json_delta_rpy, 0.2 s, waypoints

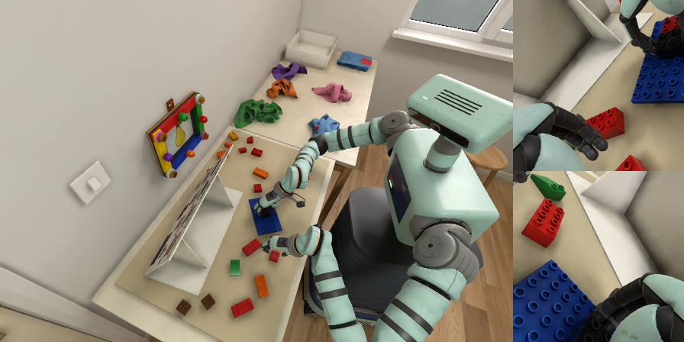R 522 19 32, 1 0 -100, 93 37 1, 26, tips 13 20 104, 17 59 105, 3 59 105. L 470 179 61, 1 0 -100, -98 21 0, 41, tips 13 -12 105, 18 -66 106, 4 -67 105. Base. Camera 539 528 868, 4 -65 -76, -99 -14 6

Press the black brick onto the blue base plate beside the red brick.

{"right": {"position": {"x": -0.3, "y": -0.4, "z": -7.8}, "rotation": {"roll": -0.1, "pitch": 0.2, "yaw": 0.0}, "grip": 0.14, "thumb": {"thumb_x": 1.7, "thumb_y": 20.0, "thumb_z": -6.0}, "index": {"index_x": -0.3, "index_y": -14.3, "index_z": -3.9}, "middle": {"middle_x": 0.4, "middle_y": -6.7, "middle_z": -1.9}}, "left": {"position": {"x": 0.6, "y": 0.0, "z": -0.4}, "rotation": {"roll": 0.0, "pitch": 0.1, "yaw": 0.0}, "thumb": {"thumb_x": 0.0, "thumb_y": 0.1, "thumb_z": 0.0}, "index": {"index_x": 0.0, "index_y": 0.3, "index_z": 0.0}, "middle": {"middle_x": 0.0, "middle_y": -0.5, "middle_z": -0.1}}}
